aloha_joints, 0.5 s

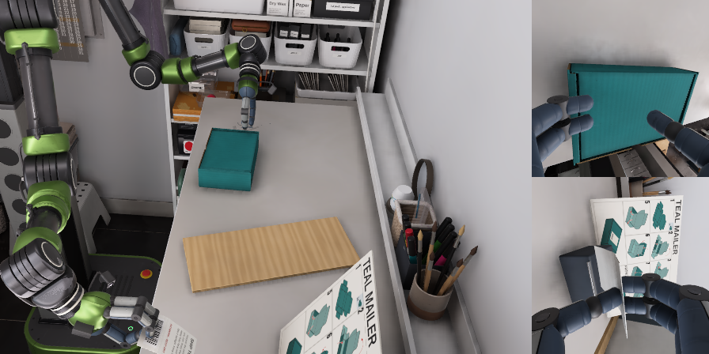R joints 73 27 80 30 -94 -64, 433 -749 154, 95 -5 -31, 31 -2 95, 0, tips 0 -6 128, 12 7 130, -12 7 130. L joints -3 16 96 64 -100 109, 546 44 112, -1 -37 -93, -6 -93 37, 54, tips 0 36 134, 12 -35 134, -12 -35 135. Torso joints 731. Base. Camera 608 -1318 923, 0 81 -59, 100 3 5
[-0.055, 0.278, 1.679, 1.111, -1.745, 1.897, 0.43, 0.000, 0.036, 0.134, 0.012, -0.035, 0.134, -0.012, -0.035, 0.135, 1.269, 0.464, 1.396, 0.522, -1.636, -1.124, 0.00, 0.000, -0.006, 0.128, 0.012, 0.007, 0.130, -0.012, 0.007, 0.130, 0.731, 0.000, 0.000, 0.000]

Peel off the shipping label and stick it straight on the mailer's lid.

[-0.055, 0.287, 1.650, 1.106, -1.735, 1.876, 0.42, 0.000, 0.036, 0.134, 0.012, -0.035, 0.134, -0.012, -0.035, 0.135, 1.096, 0.169, 1.855, 0.475, -1.712, -0.908, 0.00, 0.000, -0.001, 0.125, 0.012, 0.001, 0.127, -0.012, 0.002, 0.127, 0.731, 0.000, 0.000, 0.000]
